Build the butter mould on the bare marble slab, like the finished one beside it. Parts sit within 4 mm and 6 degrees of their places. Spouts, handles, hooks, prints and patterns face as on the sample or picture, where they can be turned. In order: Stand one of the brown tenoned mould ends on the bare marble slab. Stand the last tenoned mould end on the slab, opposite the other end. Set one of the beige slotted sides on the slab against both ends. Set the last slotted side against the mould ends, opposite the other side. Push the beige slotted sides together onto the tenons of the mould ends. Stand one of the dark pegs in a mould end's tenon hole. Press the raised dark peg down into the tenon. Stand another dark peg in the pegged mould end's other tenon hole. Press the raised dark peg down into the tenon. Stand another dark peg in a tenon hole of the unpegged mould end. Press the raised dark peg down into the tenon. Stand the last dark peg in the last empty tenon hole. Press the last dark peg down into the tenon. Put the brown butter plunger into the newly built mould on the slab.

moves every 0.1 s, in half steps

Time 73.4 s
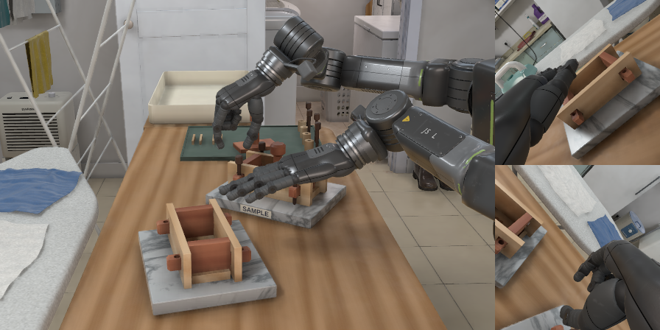C521 R498590523487599507405490470022t515521624i516572625m506544574r490540566l478539559e549571599 L517602465470595500595530506029t555396574i526359601m504345600r483355597l460377585e589569394

R546498609506500498500t500502500i500498500m500500501r500500499 L455490399502526512500e578514428
R547494607506500500500t500503500i500497500m501500500 L455492399502526514500e572512442
R548498609508500500500t500508499i500491499m500500498r500501498l501501498 L454498397502526514500
R548496609508500500500t500501500i500499500m500500501r500500501l501500500 L455500399502528512500
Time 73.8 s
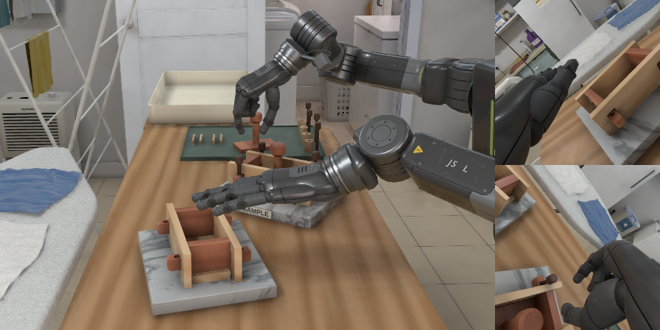C521 R507589545487599511405491470015t515525624i516568625m506544573r490540565l478539559e563571617 L507601445463593506592538489029t555396574i526359601m504345600r483355597l460377585e603571382

R546498609506502500500t499498501i499502501m500500501r500500501 L456500403502526512500
R545498607506502500500i499505501 L457498406502524512500
R547498607506500500500l500500501 L462498417502522512500
R547498607506500498500t500499500 L466496429501518510500
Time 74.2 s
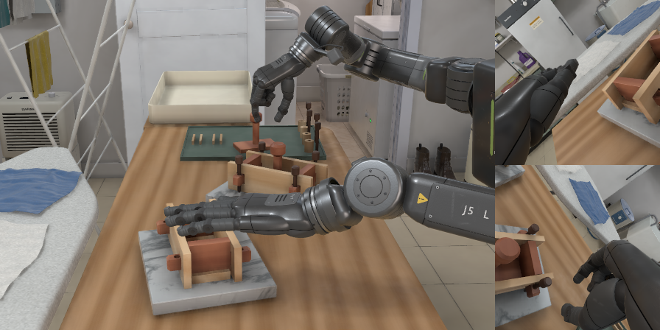C521 R515589566486598515405492470018t515524625i515570626m507543574r490540566l479539559e582571631 L498601427458590514586545474029t555396574i526359601m504345600r483355597l460377585e609571378

R548500609506500498500 L472496442500516508500
R548500609506500500500 L480498454500512506500
R547500607506500500500e619496528 L489498472499508504500
R547500607506500500500
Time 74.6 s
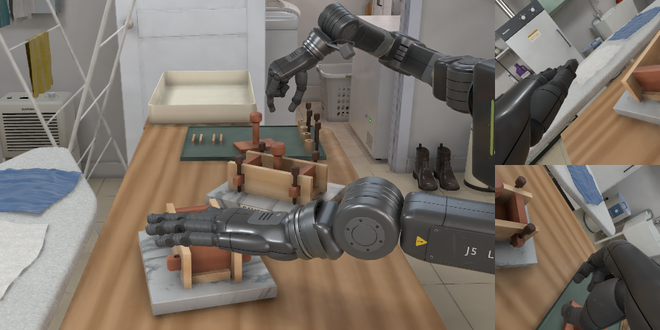C521 R524590588487597519405493470019t515523624i515570626m507543574r490540566l479539560e606569639 L494601418455588518581548468029t555396574i526359601m504345600r483355597l460377585e609574378

R545502607506502500500 L499498498
R545504607506502500500
R545504607506500500500
R547504607506500500500
